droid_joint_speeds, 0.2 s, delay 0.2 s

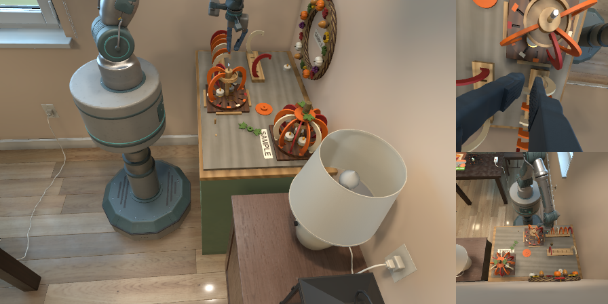R joints -22 23 114 0 44 -60, 472 176 1040, -2 -1 -100, -99 14 2, 13. Torso joints 256. Base. Camera 321 -988 1755, 10 63 -77, 99 -8 6

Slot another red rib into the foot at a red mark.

[0.02, 0.41, -0.64, 0.01, 0.24, 1.86, 0.86, 0.000, 0.000, 0.000, 0.00]
